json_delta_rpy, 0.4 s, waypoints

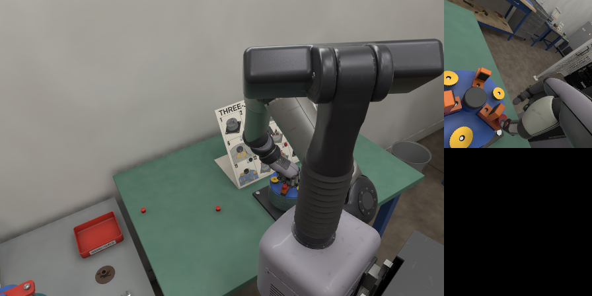R 292 -287 1001, 3 -12 -99, -96 -28 1, 17, tips 12 19 105, 13 60 106, 5 36 62, -8 34 55. Base. Camera -88 305 1721, 58 -50 -64, -69 -72 -5

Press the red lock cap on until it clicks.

{"arm": {"position": {"x": -12.7, "y": 0.0, "z": -6.1}, "rotation": {"roll": 7.4, "pitch": 1.5, "yaw": 0.0}, "thumb": {"thumb_x": 0.1, "thumb_y": -0.1, "thumb_z": 0.0}, "index": {"index_x": -0.1, "index_y": -0.2, "index_z": 0.0}, "middle": {"middle_x": -0.1, "middle_y": 0.4, "middle_z": -0.2}, "ring": {"ring_x": 0.0, "ring_y": 0.0, "ring_z": 0.1}}, "base": {"forward": 0.1, "left": 0.1, "turn_left": 0.0}}
